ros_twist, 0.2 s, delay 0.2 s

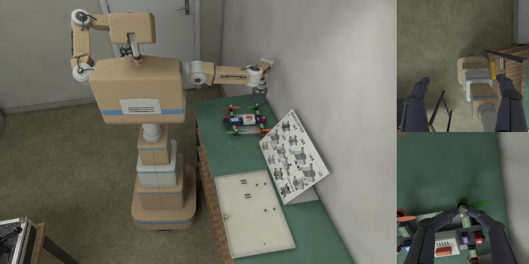R 224 -672 80, -1 0 -100, -18 -98 0, 14, tips 0 -16 146, 0 15 146. L 383 143 280, 0 0 -100, 0 -100 0, 126, tips 0 75 146, 0 -74 147. Base. Camera -1077 -286 1293, 66 0 -75, -1 -100 -1

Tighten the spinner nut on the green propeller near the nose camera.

right_twist: {linear: {x: 0.002, y: -0.004, z: 0.009}, angular: {x: 0.01, y: 0.02, z: 0.54}}
right_gripper: {position: 0.023}
right_thumb: {thumb_x: 0.000, thumb_y: -0.017, thumb_z: 0.000}
right_index: {index_x: 0.000, index_y: 0.019, index_z: -0.002}
left_twist: {linear: {x: 0.000, y: 0.000, z: 0.000}, angular: {x: 0.00, y: 0.00, z: 0.00}}
left_gripper: {position: 0.126}
left_thumb: {thumb_x: 0.000, thumb_y: 0.000, thumb_z: 0.000}
left_index: {index_x: 0.000, index_y: 0.000, index_z: 0.000}
cmd_vel: {linear: {x: 0.000, y: 0.000}, angular: {z: 0.00}}
